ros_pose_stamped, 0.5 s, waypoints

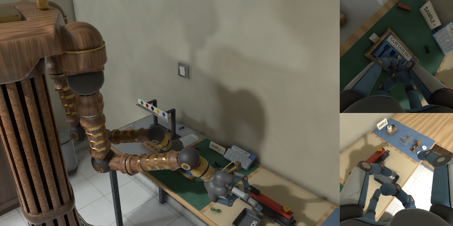R 518 -597 175, 58 -47 -67, -81 -25 -53, 0, tips 0 -30 166, 87 0 179, 0 -26 113, -88 0 179. L 545 -121 47, 55 8 -83, 81 19 56, 0, tips 0 -19 149, 9 0 178, 0 24 111, -9 0 178. Base. Camera -164 -1242 1059, 43 76 -48, 86 -50 -2
right_pose: {position: {x: 0.5183, y: -0.5967, z: 0.1754}, orientation: {x: -0.678, y: 0.611, z: -0.408, w: 0.023}}
right_gripper: {position: 0.0000}
right_thumb: {thumb_x: 0.0000, thumb_y: -0.0299, thumb_z: 0.1661}
right_index: {index_x: 0.0874, index_y: 0.0000, index_z: 0.1792}
right_middle: {middle_x: 0.0000, middle_y: -0.0258, middle_z: 0.1134}
right_ring: {ring_x: -0.0879, ring_y: -0.0001, ring_z: 0.1790}
left_pose: {position: {x: 0.5449, y: -0.1210, z: 0.0469}, orientation: {x: 0.600, y: 0.745, z: 0.213, w: 0.200}}
left_gripper: {position: 0.0000}
left_thumb: {thumb_x: 0.0000, thumb_y: -0.0188, thumb_z: 0.1488}
left_index: {index_x: 0.0091, index_y: 0.0000, index_z: 0.1777}
left_middle: {middle_x: 0.0000, middle_y: 0.0239, middle_z: 0.1109}
left_ring: {ring_x: -0.0089, ring_y: 0.0000, ring_z: 0.1776}
base: {forward: 0.0000, left: 0.0000, turn_left: 0.000}

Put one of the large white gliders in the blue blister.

right_pose: {position: {x: 0.5183, y: -0.5966, z: 0.1755}, orientation: {x: -0.678, y: 0.611, z: -0.408, w: 0.023}}
right_gripper: {position: 0.0005}
right_thumb: {thumb_x: 0.0000, thumb_y: -0.0298, thumb_z: 0.1661}
right_index: {index_x: 0.0879, index_y: 0.0000, index_z: 0.1792}
right_middle: {middle_x: 0.0000, middle_y: -0.0258, middle_z: 0.1136}
right_ring: {ring_x: -0.0881, ring_y: -0.0001, ring_z: 0.1791}
left_pose: {position: {x: 0.5447, y: -0.1208, z: 0.0453}, orientation: {x: 0.600, y: 0.745, z: 0.213, w: 0.199}}
left_gripper: {position: 0.0006}
left_thumb: {thumb_x: 0.0000, thumb_y: -0.0260, thumb_z: 0.1387}
left_index: {index_x: 0.0152, index_y: 0.0000, index_z: 0.1787}
left_middle: {middle_x: 0.0000, middle_y: 0.0258, middle_z: 0.1139}
left_ring: {ring_x: -0.0149, ring_y: 0.0000, ring_z: 0.1786}
